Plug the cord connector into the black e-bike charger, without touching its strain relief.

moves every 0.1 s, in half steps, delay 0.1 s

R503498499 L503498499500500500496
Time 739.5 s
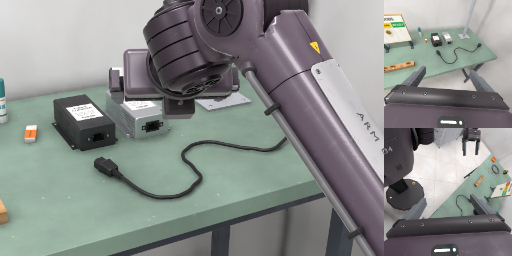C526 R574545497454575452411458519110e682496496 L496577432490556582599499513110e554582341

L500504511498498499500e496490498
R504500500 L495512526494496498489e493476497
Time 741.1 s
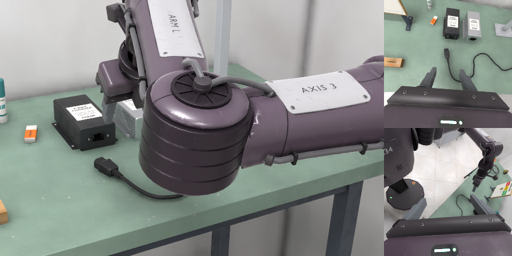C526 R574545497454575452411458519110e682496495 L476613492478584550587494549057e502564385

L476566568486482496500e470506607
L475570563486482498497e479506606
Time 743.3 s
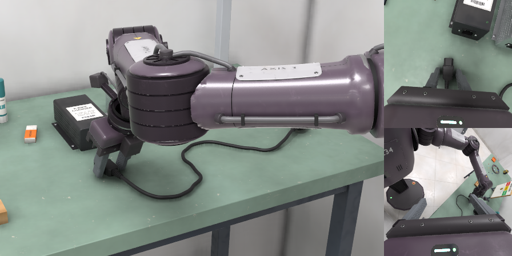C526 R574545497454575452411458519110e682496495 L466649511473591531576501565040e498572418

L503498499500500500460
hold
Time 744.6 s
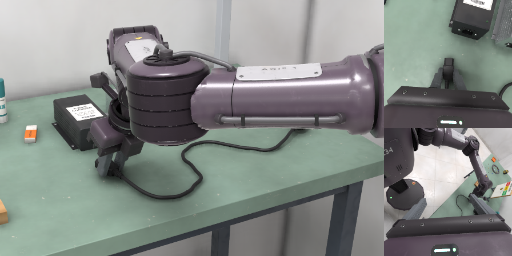C526 R574545497454575452411458519110e682496495 L467649511473591531576501565025e498572418

L504476510500510500500
L502476527500516500500
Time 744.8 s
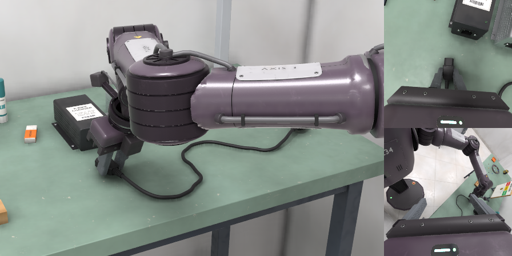C526 R574545497454575452411458519110e682496495 L467647512474591531578501563025e498571418

L500482541502520501500
L497492544502518501500
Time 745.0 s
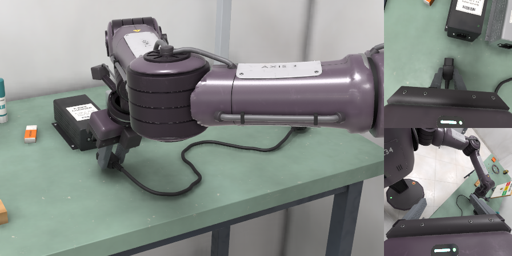C526 R574545496454575452411458519110e682496495 L467645515476591533582500558025e498571422

L494498539500514500500
L495498526500510500500
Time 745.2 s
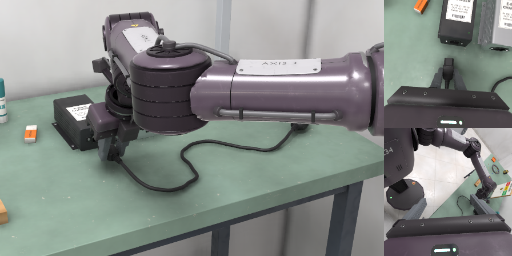C526 R574545497454575452411458519110e682496495 L466645520478591535585500552025e499571426

L498498514
L500498506
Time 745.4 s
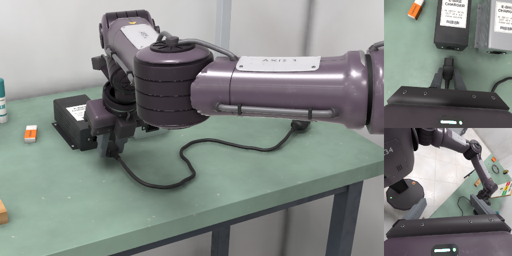C526 R574545497454575452411458519110e682496495 L465645523480591535587500549025e499571428

hold
hold
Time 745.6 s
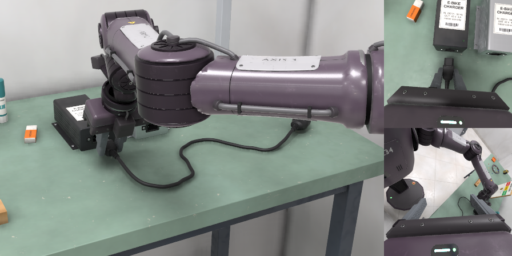C526 R574545497454575452411458519110e682496495 L465645524480591536587500549025e499571428

hold
hold
L498496506
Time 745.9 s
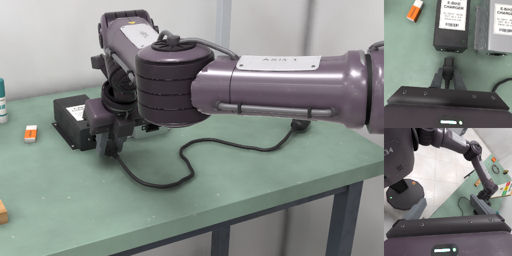C526 R574545497454575452411458519110e682496495 L465645524480591536587500549025e499571428

L495496513499502502500
L494498515
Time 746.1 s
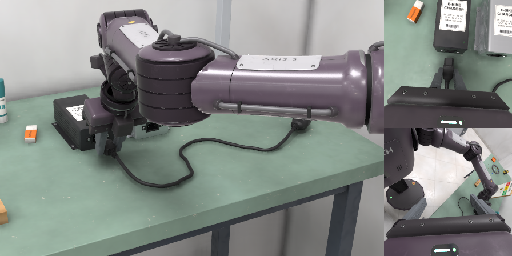C526 R574545497454575452411458519110e682496495 L464645525479591535587501549025e500571430

L494498515
L495496513
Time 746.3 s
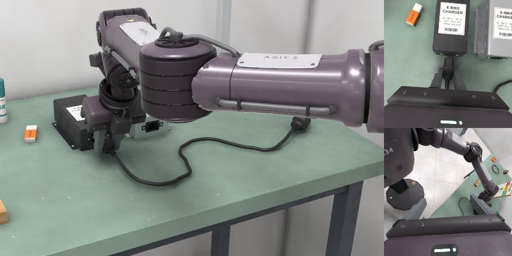C526 R574545497454575452411458519110e682496495 L463645527479591535587501549025e500571432

L498496510
L497498507
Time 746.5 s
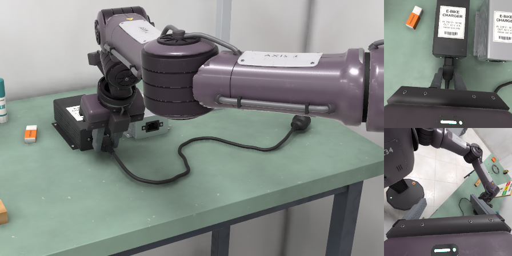C526 R574545497454575452411458519110e682496495 L462645528479591535587501549025e501571434

L499498508
L498496506
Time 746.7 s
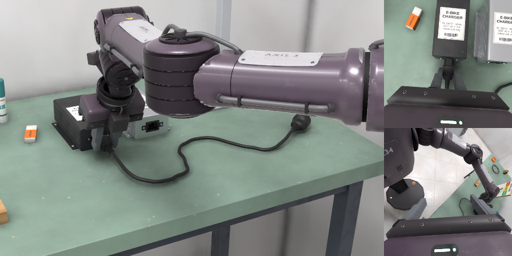C526 R574545497454575452411458519110e682496495 L462645529479591535587501549025e501571435

hold
hold
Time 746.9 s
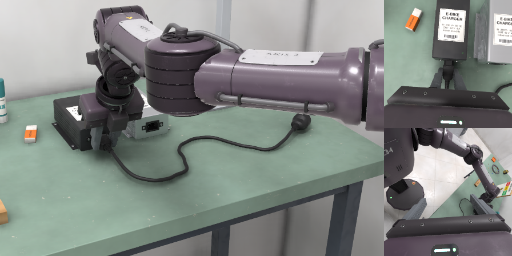C526 R574545497454575452411458519110e682496495 L461645529480591535588501548025e502571436

L496496509502498501500
L492494518504498502500
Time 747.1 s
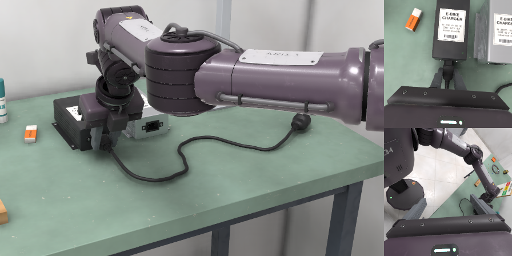C526 R574545496454575452411458519110e682496495 L461645530480591535587501549025e502571437

L488494523
L488492523505500504500
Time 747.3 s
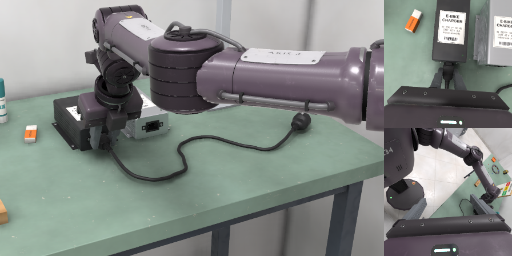C526 R574544496454575452411458519110e682496495 L461645531480592535587501549025e503571439

L487492527
L484492528
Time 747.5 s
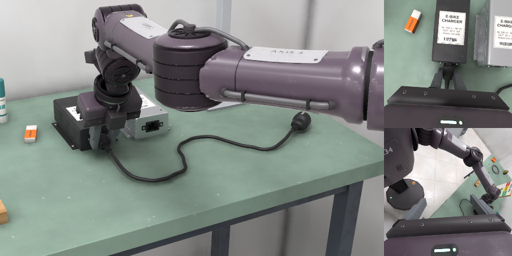C526 R574544496454575452411458519110e682496495 L460645531480592534588501548025e504571441

L485492531508498506500
hold
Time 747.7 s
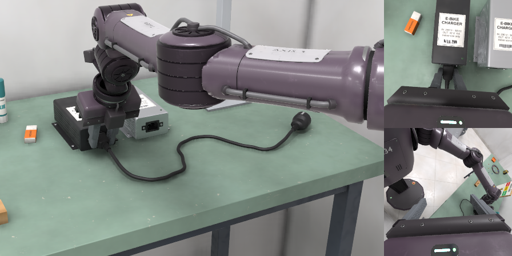C526 R574544496454575452411458519110e681496496 L460645532480592534588501548025e504571442

hold
hold
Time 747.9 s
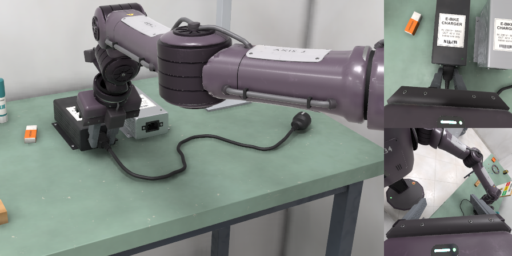C526 R574544496454575452411458519110e681496496 L460645532480592534587501548025e504571442

L494492515506498502500
R499500502 L498494504
L501494498504500502500
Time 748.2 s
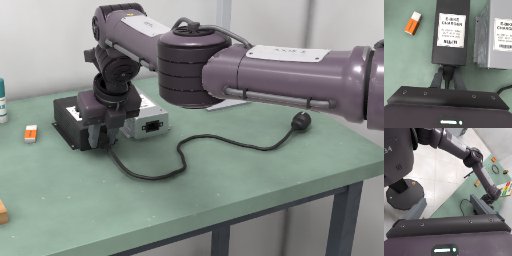C526 R574545497454575452411458519110e681496496 L460645532480592534587501549025e503571441

L504494495
hold
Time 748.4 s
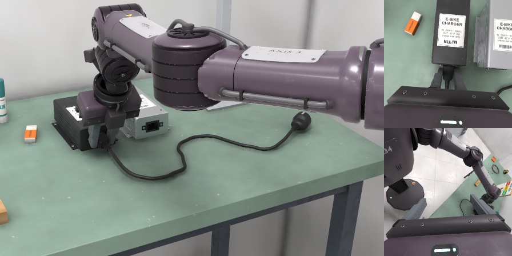C526 R573545497454575452411458519110e682496495 L460645532480592535587501549025e503571440

R506498496
R506498496 L505496493
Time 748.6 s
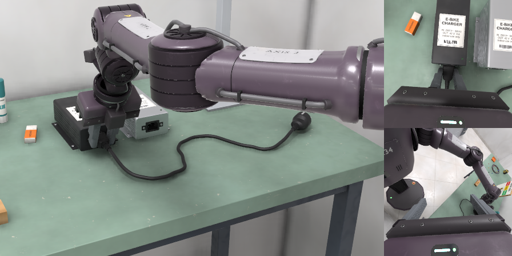C526 R573545497454575452411458519110e682496495 L460645532480591535587501549025e502571439

R506498496
hold
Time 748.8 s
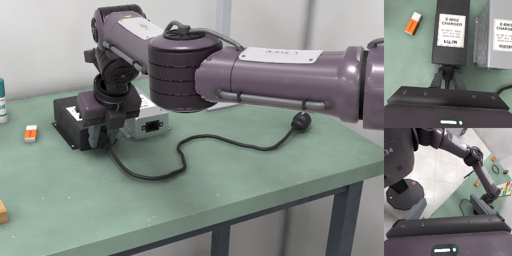C526 R573545497454575452411458519110e682496495 L460645532479591536587501549025e502571438

hold
L504494495
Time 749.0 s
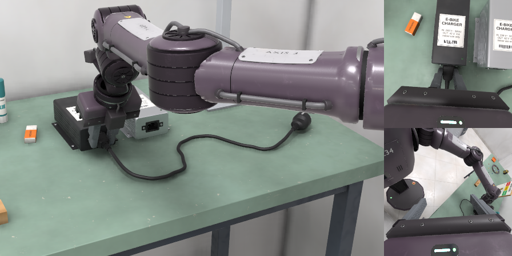C526 R574545497454575452411458519110e682496495 L460645532479591536587501549025e502571438

L503496499498500499530
hold
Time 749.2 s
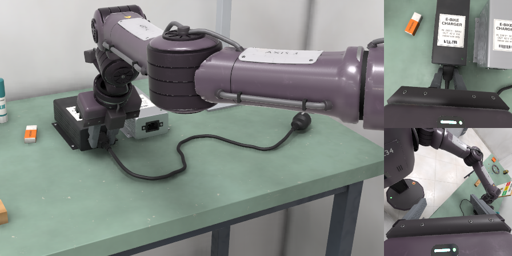C526 R574545497454575452411458519110e682496495 L460645532480591536587501549025e503571439

hold
hold
